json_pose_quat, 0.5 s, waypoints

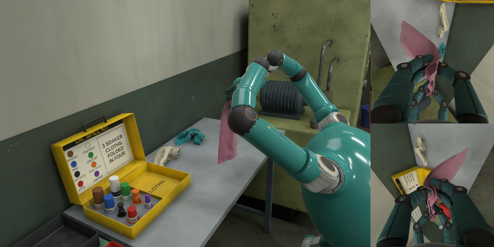R 474 -54 1241, 59 26 -76, -79 0 -61, 0, tips 0 -6 145, 12 4 147, -12 3 147. L 477 37 1243, 60 -23 -77, 79 0 62, 0, tips 0 7 145, 12 -6 148, -12 -5 147. Base. Camera -22 1175 1643, 51 -78 -37, -85 -53 -6
{"right": {"position": [0.474, -0.054, 1.241], "rotation": [0.314, -0.693, 0.633, -0.140], "gripper": 0.000, "thumb": [0.000, -0.006, 0.145], "index": [0.012, 0.004, 0.147], "middle": [-0.012, 0.003, 0.147]}, "left": {"position": [0.477, 0.037, 1.243], "rotation": [0.306, 0.689, 0.639, 0.152], "gripper": 0.000, "thumb": [0.000, 0.007, 0.145], "index": [0.012, -0.006, 0.148], "middle": [-0.012, -0.005, 0.147]}, "base": [0.000, 0.000, 0.000]}

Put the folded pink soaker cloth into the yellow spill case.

{"right": {"position": [0.476, -0.055, 1.241], "rotation": [0.315, -0.692, 0.634, -0.142], "thumb": [0.000, 0.026, 0.123], "index": [0.012, -0.022, 0.132], "middle": [-0.012, -0.024, 0.130]}, "left": {"position": [0.478, 0.038, 1.242], "rotation": [0.311, 0.688, 0.637, 0.154], "gripper": 0.001, "thumb": [0.000, -0.025, 0.123], "index": [0.012, 0.023, 0.130], "middle": [-0.012, 0.022, 0.131]}, "base": [0.051, 0.086, 0.000]}
